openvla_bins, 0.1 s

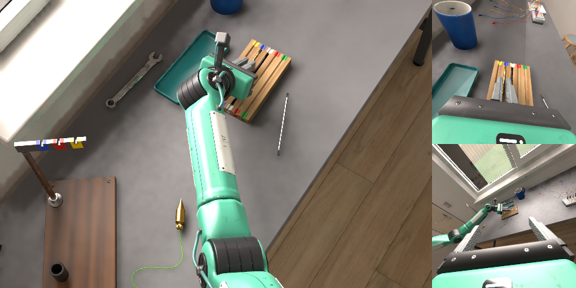R 505 -216 1177, -87 -9 49, 45 -56 69, 110. L 67 -171 1546, 46 -34 82, 84 46 -28, 7. Camera 1335, -4 -46 -89

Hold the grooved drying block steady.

128 128 128 128 128 128 255 127 126 123 128 128 128 20
